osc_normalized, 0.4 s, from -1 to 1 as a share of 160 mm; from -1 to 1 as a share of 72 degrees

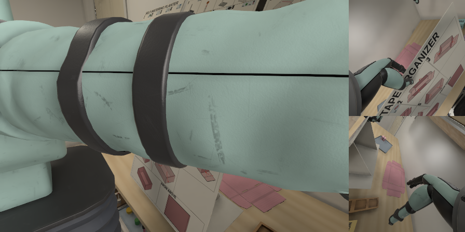R 521 -341 1093, 0 0 -100, 58 82 0, 81, tips 13 -10 103, 18 89 104, 3 90 105. L 371 -45 1083, -24 4 -97, -96 16 24, 0, tips 14 -37 103, 18 -47 105, 1 -44 104. Base. Camera 74 -505 1314, 51 79 -32, 84 -55 -2

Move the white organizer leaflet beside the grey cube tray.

[0.000, 0.000, 0.000, 0.000, 0.000, 0.000, -1.00, 0.000, 0.000, 0.000, 0.000, 0.000, 0.000, 0.000, 0.000, 0.000, -0.003, 0.003, 0.007, 0.000, 0.000, 0.000, 0.99, 0.000, 0.000, 0.000, 0.000, 0.000, 0.000, 0.000, 0.000, 0.000, 0.000, 0.000, 0.000]
